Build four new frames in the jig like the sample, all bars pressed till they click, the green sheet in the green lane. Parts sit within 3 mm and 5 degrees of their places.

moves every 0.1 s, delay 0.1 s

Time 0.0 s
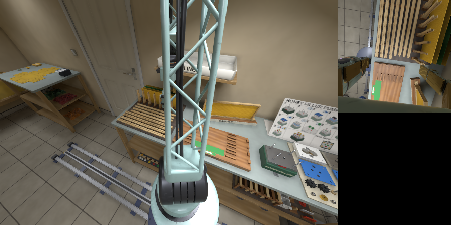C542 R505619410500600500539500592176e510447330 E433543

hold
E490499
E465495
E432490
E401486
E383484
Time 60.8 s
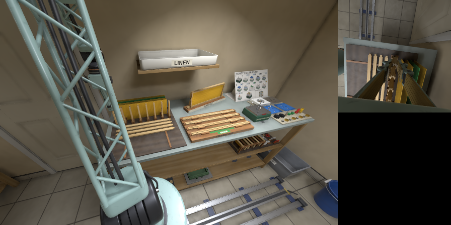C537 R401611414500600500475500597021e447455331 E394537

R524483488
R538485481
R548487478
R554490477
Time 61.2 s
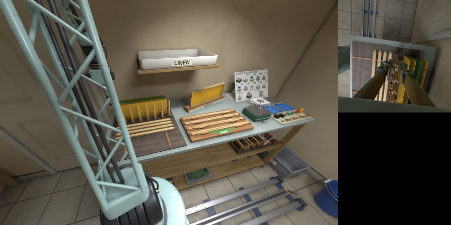C537 R410604410499600501475499597021e454451323 E394537

R556492479
R557495482
R558496486
R559498491
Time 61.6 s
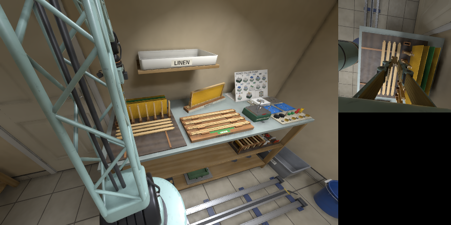C537 R433600401497600501475499597021e466446310 E394537

R560499496
R560501502
R560501506
R559502511
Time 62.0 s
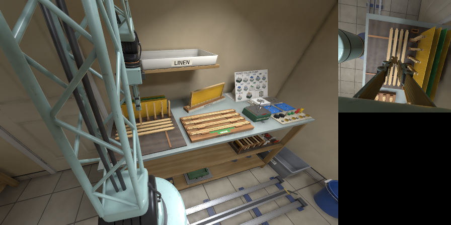C537 R457599399497600500475499597021e473445305 E394537

R559503513
R559503515
R559502515
R559501515
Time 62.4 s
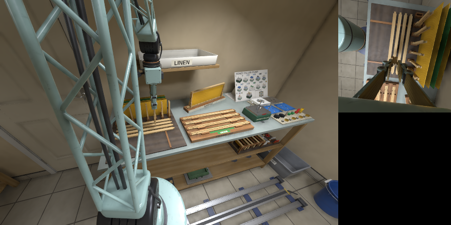C537 R481600404497600500475500597021e479446309 E394537

R558502516
R558502516
R559501516
R559501516
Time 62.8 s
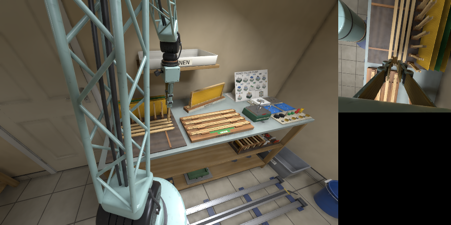C537 R505601410497600500475500597021e486448316 E394537

R559501515
R559502516
R559501516
R558502517
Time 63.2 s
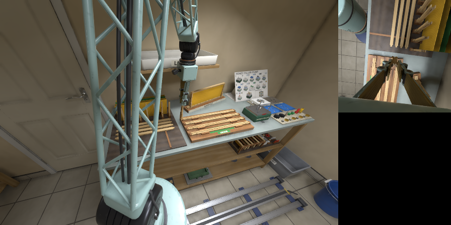C537 R529601416498600499475500597021e496451325 E394537

R558502517
R559502517
R559502517
R559502517
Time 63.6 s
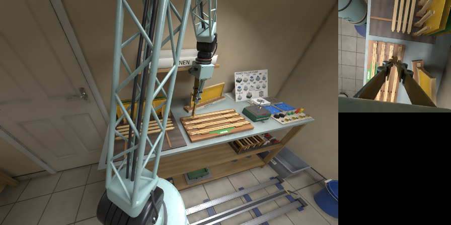C537 R553601423498600499475500597021e507456334 E394537

R559503517501500498500
R559503517
R559503517
R559502518
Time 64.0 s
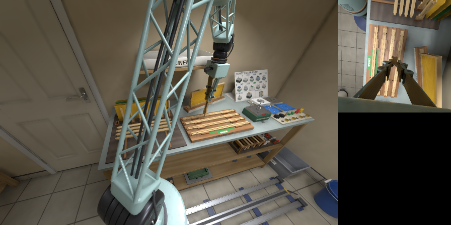C537 R577602429498600500475500597021e521463342 E394537

R558502519
R558502521
R557503521
R558502522
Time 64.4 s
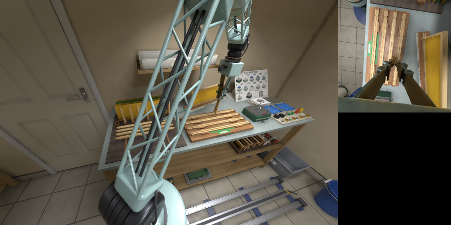C537 R597602436498600499475500597021e535473351 E394537

R556503524
R553503524
R548504522
R540504518
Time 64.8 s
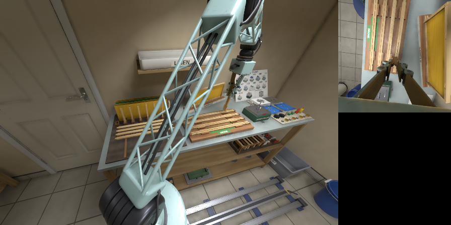C537 R623602446498600499475500597021e550487360 E394537

R531505515
R521505511
R513505507
R507504504
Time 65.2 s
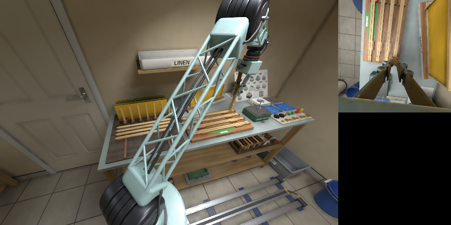C537 R636604452499600500475500597021e559497366 E394537

hold
hold
hold
hold
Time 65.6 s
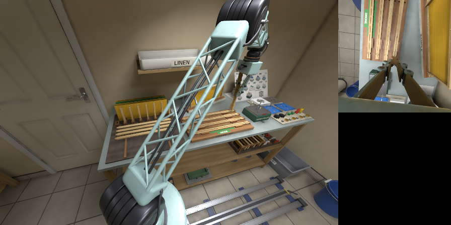C537 R638605453500600500475500597021e560499367 E394537

R500505500
R500510499
R500513499
R500510500
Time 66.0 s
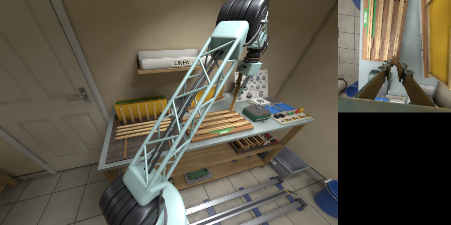C537 R638607453500600500475500597021e560499367 E394537

R500508501
R500508500
R500508500
R500507500
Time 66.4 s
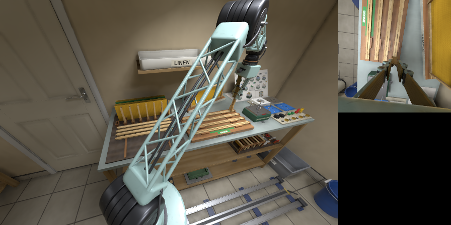C537 R638610453500600500475500597021e561500368 E394537

R500509500
R500511500
hold
hold
R500506500
